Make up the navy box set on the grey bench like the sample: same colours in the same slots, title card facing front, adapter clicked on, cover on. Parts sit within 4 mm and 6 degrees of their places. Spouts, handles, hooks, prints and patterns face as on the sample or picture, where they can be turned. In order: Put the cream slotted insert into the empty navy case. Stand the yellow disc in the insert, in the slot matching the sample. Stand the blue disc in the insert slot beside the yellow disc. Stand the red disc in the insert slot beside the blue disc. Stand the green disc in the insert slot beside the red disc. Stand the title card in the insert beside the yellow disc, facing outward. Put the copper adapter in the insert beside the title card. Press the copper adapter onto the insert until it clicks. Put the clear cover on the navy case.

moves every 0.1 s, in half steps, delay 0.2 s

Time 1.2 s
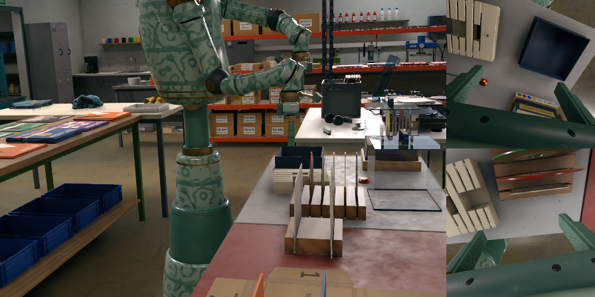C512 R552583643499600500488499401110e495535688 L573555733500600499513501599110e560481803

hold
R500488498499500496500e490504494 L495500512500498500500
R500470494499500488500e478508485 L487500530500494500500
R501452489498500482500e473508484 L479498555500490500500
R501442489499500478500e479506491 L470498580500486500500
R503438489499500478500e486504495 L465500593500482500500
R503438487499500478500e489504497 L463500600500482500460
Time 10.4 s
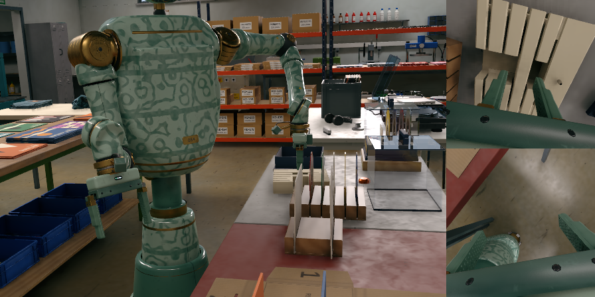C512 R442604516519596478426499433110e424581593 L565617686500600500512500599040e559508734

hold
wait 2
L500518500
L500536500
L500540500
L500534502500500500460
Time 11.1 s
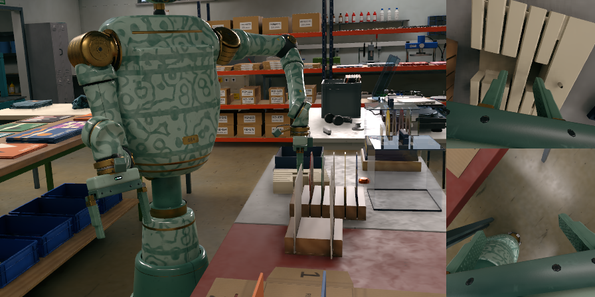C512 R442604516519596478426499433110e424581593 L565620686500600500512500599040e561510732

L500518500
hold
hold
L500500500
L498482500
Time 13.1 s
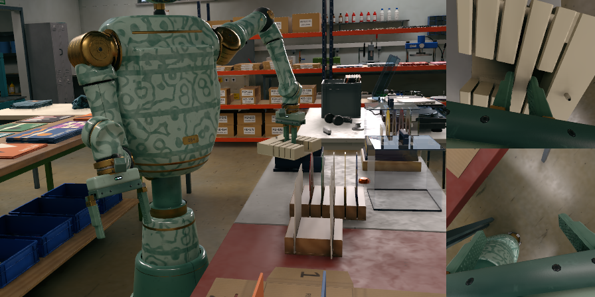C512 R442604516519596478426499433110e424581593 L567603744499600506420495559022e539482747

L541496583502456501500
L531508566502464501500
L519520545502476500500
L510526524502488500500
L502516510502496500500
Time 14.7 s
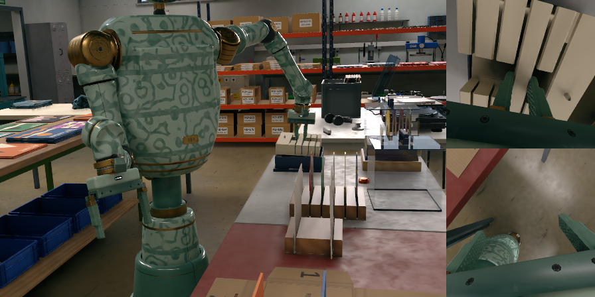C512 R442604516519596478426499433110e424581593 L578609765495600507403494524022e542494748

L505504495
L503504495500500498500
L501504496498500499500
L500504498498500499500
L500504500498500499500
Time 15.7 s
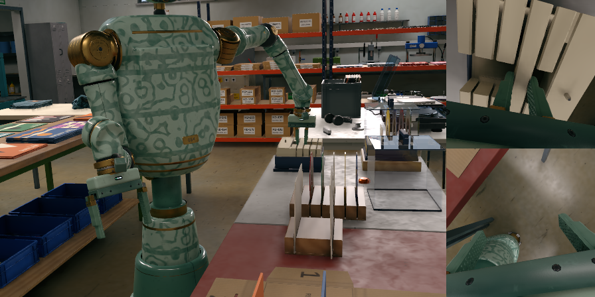C512 R442604516519596478426499433110e424581593 L579612764497600503403497524022e542497749

L499506502498500499500
L499508502498500499500
L499510502498500499500
L498508500498500499500
L498508500
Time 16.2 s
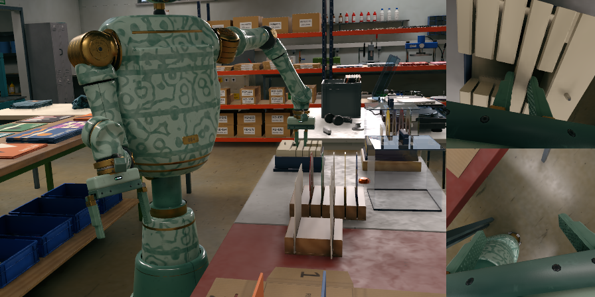C512 R442604516519596478426499433110e424581593 L579615764499600500403499524022e542500749

L499508502
L500508500
L498508500
L498510500
L500510500
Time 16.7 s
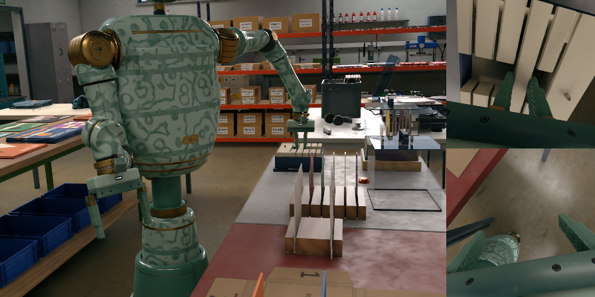C512 R442604516519596478426499433110e424581593 L578618765499600500403499524022e542502749

L498508500
L500508500
L498510500
L498510500
L500506500e514504490
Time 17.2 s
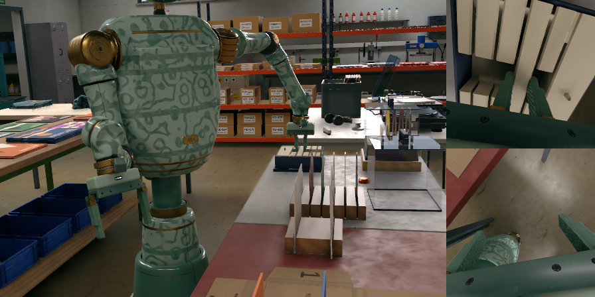C512 R442604516519596478426499433110e424581593 L578621765499600499403499524022e543505748

L500506500e528500481
L500510500e526504481
L500498500e489498507
Le483500513
hold
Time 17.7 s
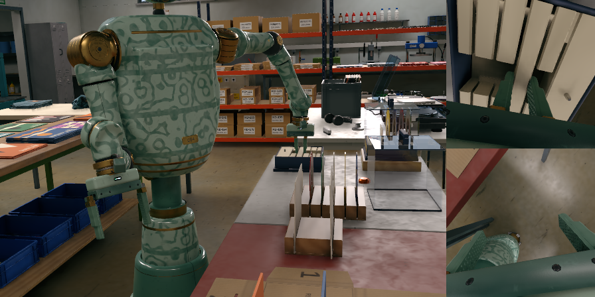C512 R442604515519596478426499433110e424581593 L578622764499600499403499524022e545505747

hold
hold
hold
L498500500500500500514
L498500500
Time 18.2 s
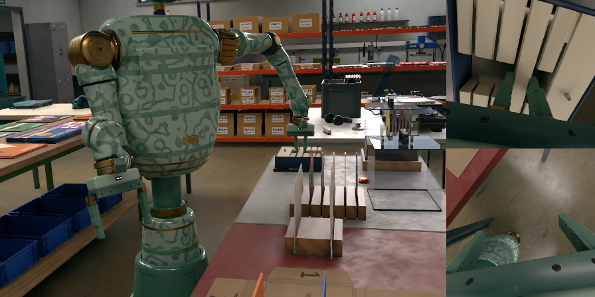C512 R442604516519596478426499433110e424581593 L578622764499600499403499524022e545505748

hold
hold
L500492500
L500474500
L499456496500502500500
L499440486500508500500
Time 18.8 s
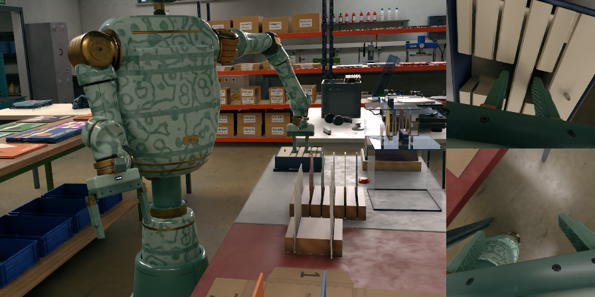C512 R442604516519596478426499433110e424581593 L578620765499600499403499524036e544503748

L503438470500520500500
L505450445500536500500
L507464420500550500500
L509472405498558500500
L510476399498562500482
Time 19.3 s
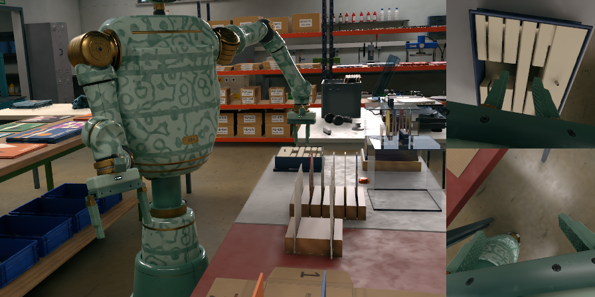C512 R442604516519596478425499433110e424581593 L579606756499600500410499544036e541489748

L508480399500564500500
L508480399500564500500e510494491
L508480399498564500500e507504496
L510478399498564500500
L508478399500564500500
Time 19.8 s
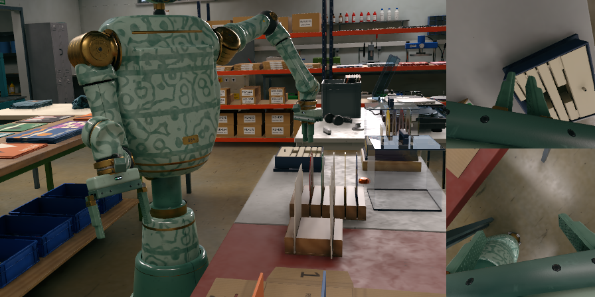C512 R442604516519596478425499433110e424581593 L581600728499600501450499587018e544486745

L508480399500562500500
L508480399498562500500
L507480397498564500500
L508478399500564500500
L508478399500564500500
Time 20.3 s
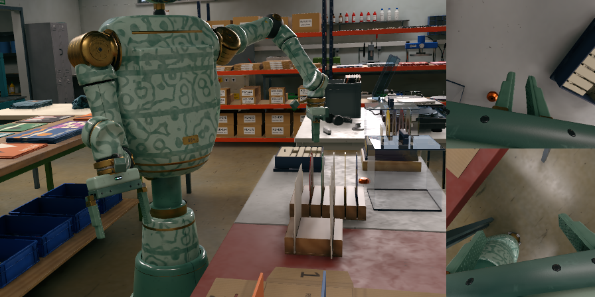C512 R442604516519596478425499433110e424581593 L584594700500600500509500600018e551491741

L508480399500564500500
L508480399500564500500
L510478399498564500500
L508478399498562500500
L508480399500562500500
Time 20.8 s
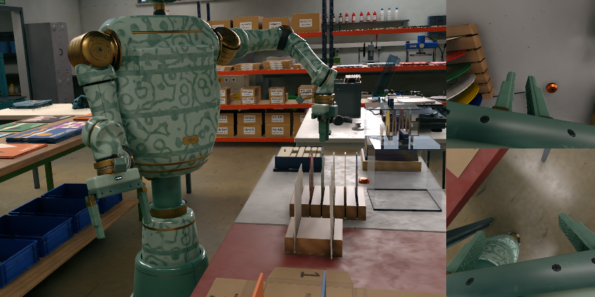C512 R442604516519596478425499433110e424581593 L586588672500600501565499576018e561505732

L508480399500564500500e540554428
L508478399500564500500
L508478401500564500500
L508480401500562500500
L508484407500558498500
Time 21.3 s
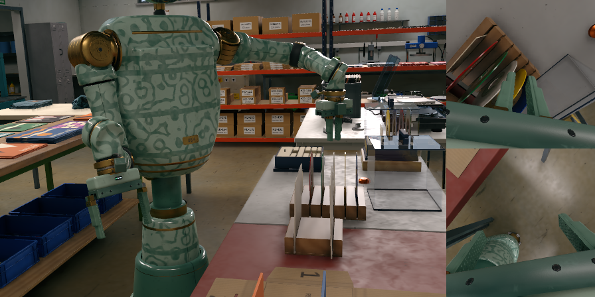C512 R442604516519596478425499433110e424581593 L588583645500600500597500524018e572520712

L505496422498550499500
L504510443498536499500
L504522466500522498500
L502524485500510500500
L501514496500504500500
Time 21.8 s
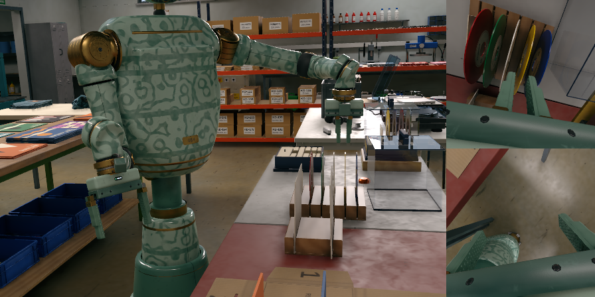C512 R442604515519596478425499433110e424581593 L590582624500600500598500479018e575527694

hold
L498500500
hold
hold
L501510506
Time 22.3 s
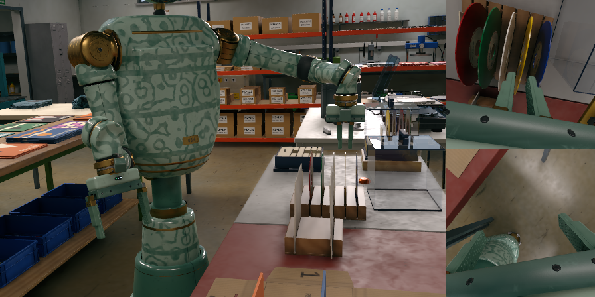C512 R442604516519596478426499433110e424581593 L590585622500600500597500476018e575528693

L502520510500498500500
L501530506
L500534502
L498530500
L498522500
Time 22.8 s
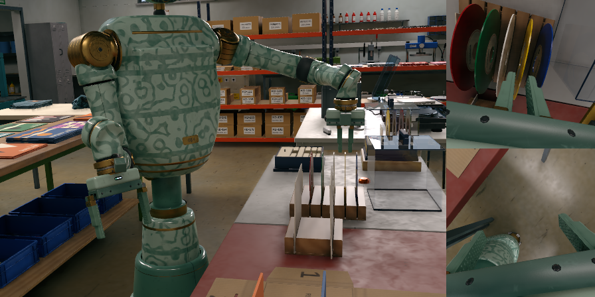C512 R442604516519596478426499433110e424581593 L590590624500600500597500477018e574530694

L498512500
L500504500
hold
L500498500500500500482
hold
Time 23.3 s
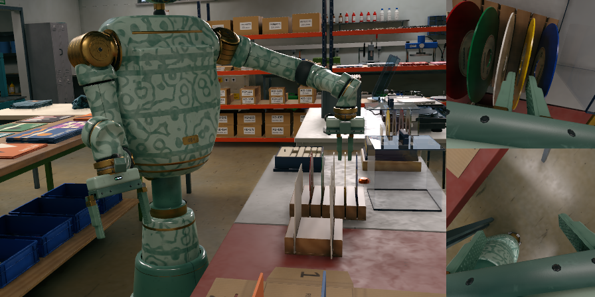C512 R442604516519596478426499433110e424581593 L590594624500600500597500477018e573532693

hold
hold
L498496500
L498480500
L498460500
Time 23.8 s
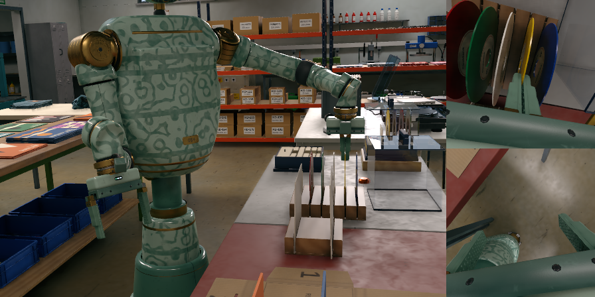C512 R442604516519596478426499433110e424581593 L591594624500600500597500477001e573531693

L499442502
L500434506
L503438520
L508448539
L514468565
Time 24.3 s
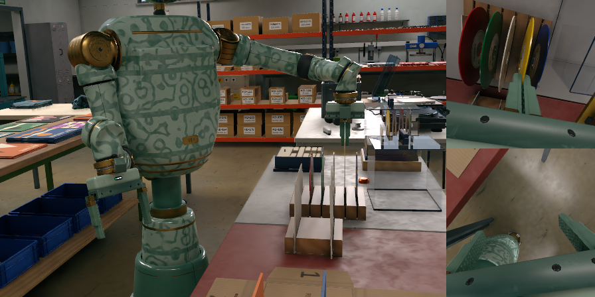C512 R442604515519596478426499433110e424581593 L591579625500600500597500477001e575525696

L519486586
L523494599499500502500
L522496604
L516498605
L510498605
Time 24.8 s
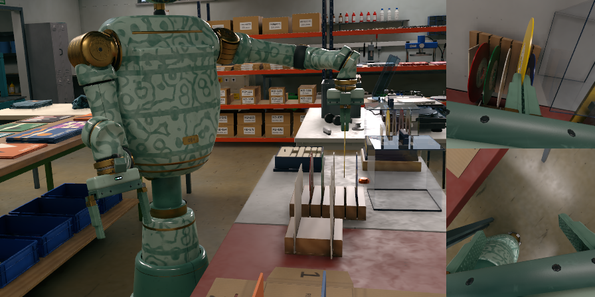C512 R442604516519596478426499433110e424581593 L596575649499600500597501477001e570516716

L499498605
L487498604
L481498606
L479496604500500502500
L476496603
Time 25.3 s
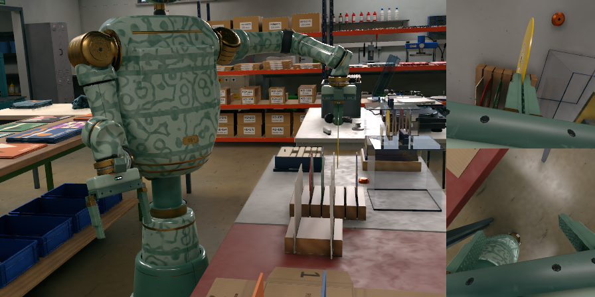C512 R442604516519596478426499433110e424581593 L595575677499600500597500476001e558499736

L476498603
L476498603e439458536
L476498603e438468534
L476498603e439472530
L477498605e442476525
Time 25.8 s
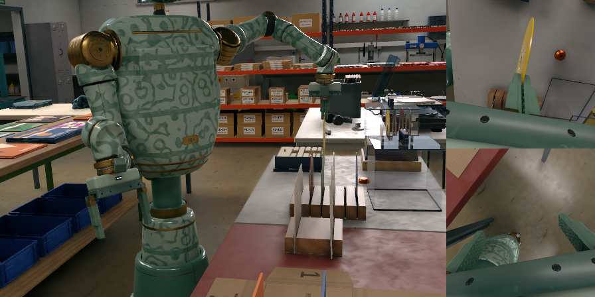C512 R442604516519596478426499433110e424581593 L589574706499600500597501476001e541485747

L477498605e442484523
L476498603500500502500
L476498603
L476498603
L476498603
